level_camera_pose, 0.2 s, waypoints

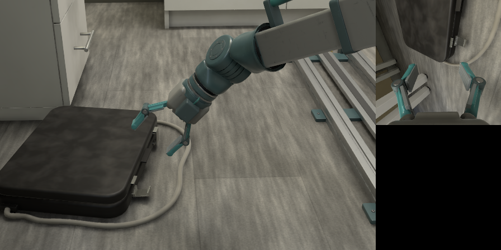R -71 525 924, -65 75 5, 75 66 -3, 78. Camera 689, 0 47 88, 100 0 0
R482631481435575505575566497078

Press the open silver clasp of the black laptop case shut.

R480636484431571510571570490078
